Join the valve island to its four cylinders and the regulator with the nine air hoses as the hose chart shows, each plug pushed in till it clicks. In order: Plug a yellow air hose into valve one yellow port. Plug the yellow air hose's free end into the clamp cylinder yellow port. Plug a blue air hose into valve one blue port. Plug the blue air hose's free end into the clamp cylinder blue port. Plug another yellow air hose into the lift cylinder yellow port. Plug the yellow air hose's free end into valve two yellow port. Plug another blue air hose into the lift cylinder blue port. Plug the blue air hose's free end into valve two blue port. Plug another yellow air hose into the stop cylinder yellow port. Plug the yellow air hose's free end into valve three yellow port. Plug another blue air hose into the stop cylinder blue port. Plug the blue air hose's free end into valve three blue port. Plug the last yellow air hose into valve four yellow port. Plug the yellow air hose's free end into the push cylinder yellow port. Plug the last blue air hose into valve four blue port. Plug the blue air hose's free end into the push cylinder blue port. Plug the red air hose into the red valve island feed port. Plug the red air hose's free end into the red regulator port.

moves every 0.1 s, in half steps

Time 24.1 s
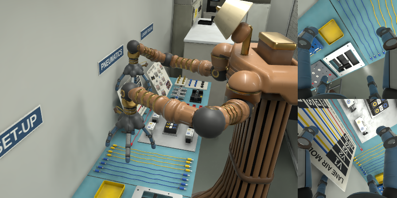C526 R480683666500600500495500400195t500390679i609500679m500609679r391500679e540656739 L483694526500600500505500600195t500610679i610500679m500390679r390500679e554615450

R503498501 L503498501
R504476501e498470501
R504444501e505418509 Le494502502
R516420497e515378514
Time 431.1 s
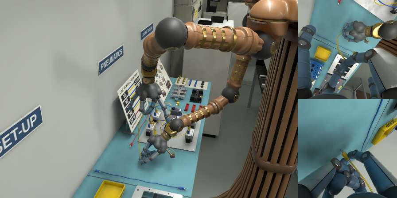C526 R497753574430565470435425487000t500529636i514500680m500476590r487500679e635680645 L504674569500600500553499585000t500507663i615500677m500492662r384500677e522549482

R507426512 L506440510506500499500
R513418520 L512424519514500496500
R514406527 L516412525520500495500
R515398531 L516402530525502494500
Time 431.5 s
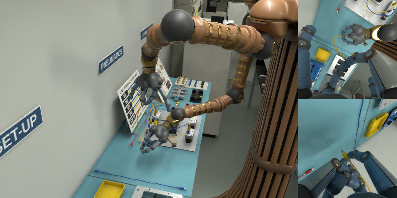C526 R499735578430565469435425487000t500529636i514500680m500476590r487500679e643681644 L505658573503600509553491584000t500507663i615500677m500493662r384500677e527542476

R514396534 L516400530526502493500
R515396535 L517400532526500493500
R517396534 L516400533526500493500
R517398539 L516400537528502492500
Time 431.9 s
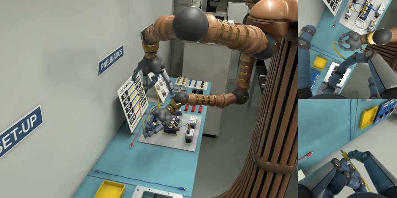C526 R502713585430565469436425487000t500529636i514500680m500476590r487500679e649681642 L509636580507596528553473580000t500507663i615500677m500493662r384500677e535538466

R521404548501498502500 L522406547528502492500
R527414559501496502500 L529416558526502493500
R535430575499494503500 L535434572522502493500
R542450590499492503500 L538450584520500495500
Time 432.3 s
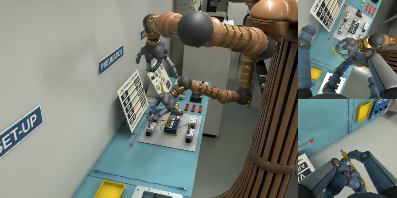C526 R508694597430564468437424485000t500529636i514500680m500476590r487500679e654681641 L514618592512589545552456573000t500508663i615500677m500493662r384500677e537541463

R543472600500490504500 L543470596516500495500
R544488602500490504500 L544488597514502496500e460504553
R547498603499490506500e539494480 L544496597512502497500e457502560
R547502603499490506500e531494481 L545498595511500498500
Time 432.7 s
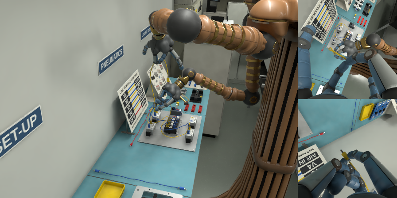C526 R518690618431561462441422480000t500529636i514500680m500476591r487500679e665680637 L523614613515583553551448568000t500508663i615500677m500493662r384500677e529540474

R547502603499488506500 L546498596511500498500
R547502603500488504500 L546498596511500498500
R548502604500490504500 L546500596511500498500
R548502604498488504500 L546500596511500498500
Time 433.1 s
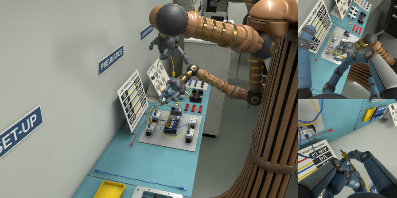C526 R528690640432559457446419476000t500529636i514500680m500476590r487500679e670680636 L532614634516579559550442564000t500508663i615500677m500493662r384500677e521539490

R548502604498488504500 L546498596511500498500
R547502605499488506500 L544498597511500498500
R547502603499488506500 L544500597512500500500
R547500603499490503500 L545500595512500500500
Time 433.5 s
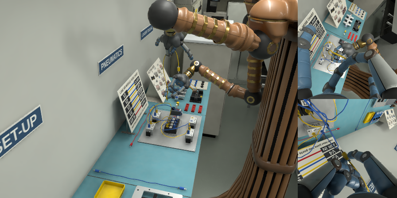C526 R538691662433555450452417472000t500529636i514500680m500476590r487500679e667680638 L542614655518575564549437560000t500508663i615500677m500493662r384500677e515538509

R547500603499490503500 L545500595511500498500
R546504601499488506500 L544500593511500498500
R543512600499488506500 L543508591509500499500e494502596
R539526593498488504500 L538524584
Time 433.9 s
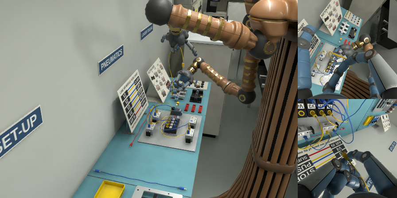C526 R548692683435552444458415469000t500529636i514500680m500476590r487500679e659682645 L551615676519570569548432556000t500508663i615500677m500493662r384500677e513538530

R525558562499492503500 L524556558498500504500
R508588528 L509586525490500504500
R497604502502498499500 L496602498484500505500
R493604488 L489604486483500506500
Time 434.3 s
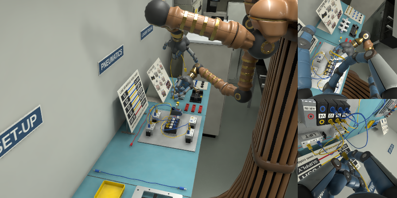C526 R551709692437550441461414468000t500529636i514500680m500476590r487500679e656682648 L554632684518575563550437560000t500508663i615500677m500493662r384500677e512544545

R491600485 L491598485483498506500e500532545
R491592489502502499500 L493590488484498505500e501528544
R493580493 L495578492484500505500e502524537
R496566493 L495566492487500506500e502522529
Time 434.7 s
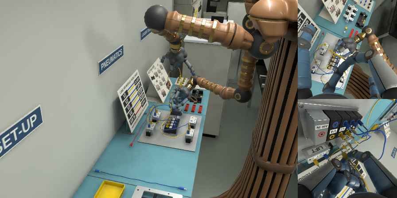C526 R548729690437550440461414468000t500529636i514500680m500476591r487500679e655682649 L551652682516583554552447567000t500508663i615500677m500493662r384500677e512550553

R496550493 L497550492490500504500
R497536492 L497536492492500503500
R500520493 L500520493
L501504494
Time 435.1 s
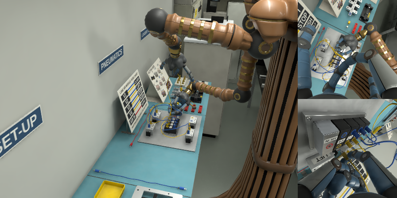C526 R548738689437551441461414468000t500529636i514500680m500476590r487500679e655682649 L550661681514586549553451570000t500508663i615500677m500493662r384500677e512554557

hold
hold
hold
hold
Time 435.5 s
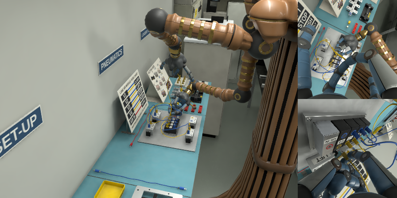C526 R548738689437551441460414468000t500529636i514500680m500476590r487500679e655682649 L550661681514586549553452570000t500508663i615500677m500493662r384500677e512553557

R501498497 L501498494
R500498496 L500498493
L500498493
hold
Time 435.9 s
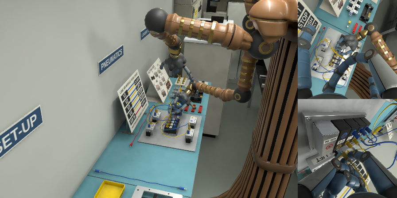C526 R547738689437551441460414468000t500529636i514500680m500476590r487500679e655682649 L550661680514586549553452570000t500508663i615500677m500493662r384500677e512553557

hold
hold
hold
hold
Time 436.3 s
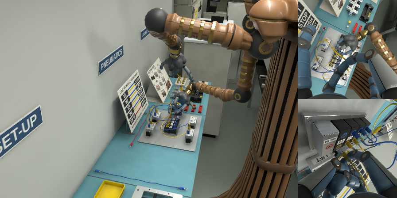C526 R547738689437551441460414468000t500529636i514500680m500476590r487500679e655682649 L550661680514586549553452570000t500508663i615500677m500493662r384500677e512553557

hold
hold
hold
hold
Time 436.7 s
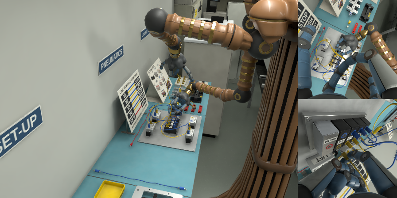C526 R547738689437551441460414468000t500529636i514500680m500476591r487500679e655682649 L550661680514586549553452570000t500508663i615500677m500493662r384500677e512553557

hold
hold
hold
hold
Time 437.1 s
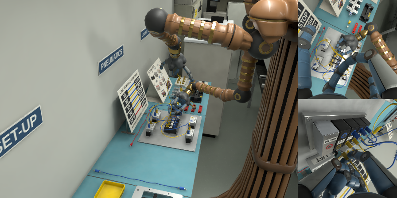C526 R547738689437551441460414468000t500529636i514500680m500476590r487500679e655682649 L550661680514586549553452570000t500508663i615500677m500493662r384500677e512553557

hold
hold
hold
hold
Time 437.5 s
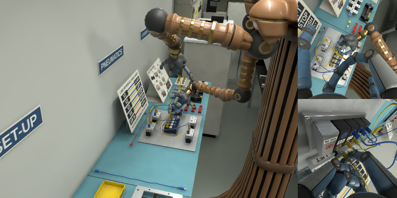C526 R547738689437551441460414468000t500529636i514500680m500476590r487500679e655682649 L550661680514586549553452570000t500508663i615500677m500493662r384500677e512553557

hold
hold
hold
hold
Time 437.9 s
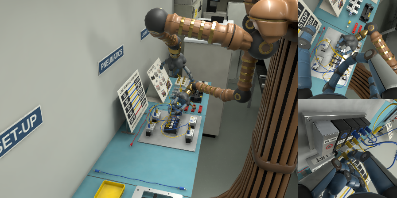C526 R547738689437551441460414468000t500529636i514500680m500476590r487500679e655682649 L550661680514586549553452570000t500508663i615500677m500493662r384500677e512553557

hold
hold
hold
hold
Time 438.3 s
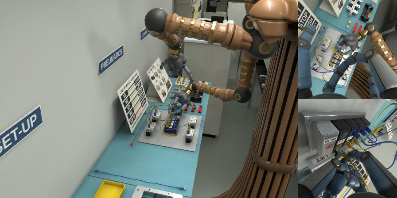C526 R547738689437551441460414468000t500529636i514500680m500476590r487500679e655682649 L550661680514586549553452570000t500508663i615500677m500493662r384500677e512553557

hold
hold
hold
hold
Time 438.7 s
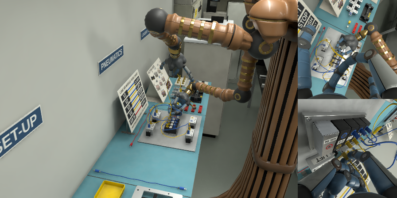C526 R547738689437551441460414468000t500529636i514500680m500476591r487500679e655682649 L550661680514586549553452570000t500508663i615500677m500493662r384500677e512553557

hold
hold
hold
hold
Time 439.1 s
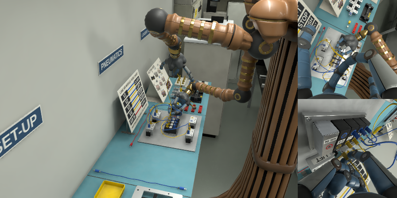C526 R547738689437551441460414468000t500529636i514500680m500476590r487500679e655682649 L550661680514586549553452570000t500508663i615500677m500493662r384500677e512553557

hold
hold
hold
hold
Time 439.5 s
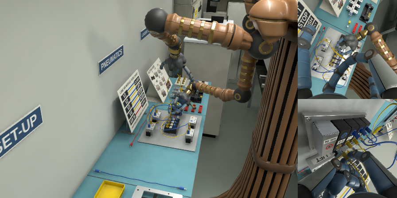C526 R547738689437551441460414468000t500529636i514500680m500476590r487500679e655682649 L550661680514586549553452570000t500508663i615500677m500493662r384500677e512553557

hold
hold
hold
hold
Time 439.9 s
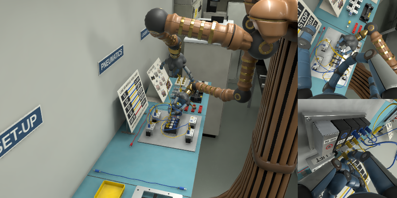C526 R547738689437551441460414468000t500529636i514500680m500476590r487500679e655682649 L550661680514586549553452570000t500508663i615500677m500493662r384500677e512553557

hold
hold
hold
hold
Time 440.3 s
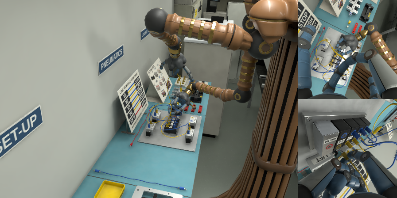C526 R547738689437551441460414468000t500529636i514500680m500476590r487500679e655682649 L550661680514586549553452570000t500508663i615500677m500493662r384500677e512553557

hold
hold
hold
hold
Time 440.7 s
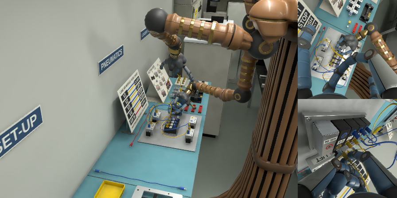C526 R547738689437551441460414468000t500529636i514500680m500476591r487500679e655682649 L550661680514586549553452570000t500508663i615500677m500493662r384500677e512553557

hold
hold
hold
hold
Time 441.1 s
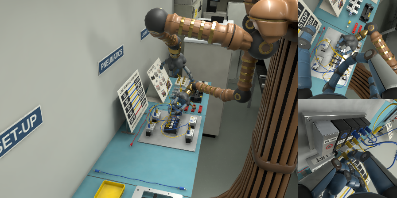C526 R547738689437551441460414468000t500529636i514500680m500476590r487500679e655682649 L550661680514586549553452570000t500508663i615500677m500493662r384500677e512553557

hold
hold
hold
hold
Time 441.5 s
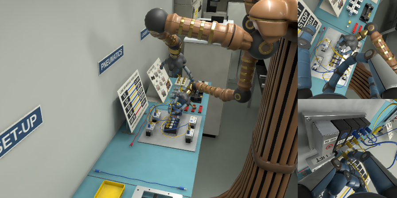C526 R547738689437551441460414468000t500529636i514500680m500476590r487500679e655682649 L550661680514586549553452570000t500508663i615500677m500493662r384500677e512553557

hold
hold
hold
hold
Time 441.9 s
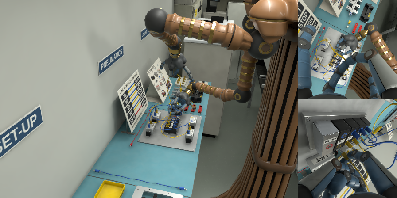C526 R547738689437551441460414468000t500529636i514500680m500476590r487500679e655682649 L550661680514586549553452570000t500508663i615500677m500493662r384500677e512553557

R502502496497500499500 L504504495
R504506495496500498500 L504508495
R502504496
R501500497499500498500
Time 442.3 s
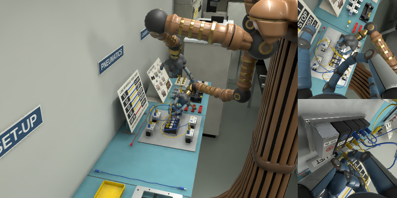C526 R548739688438551440459414469000t500529636i514500680m500476590r487500679e654682649 L550662680514586549553451570000t500508663i615500677m500493662r384500677e512554557

hold
hold
hold
hold
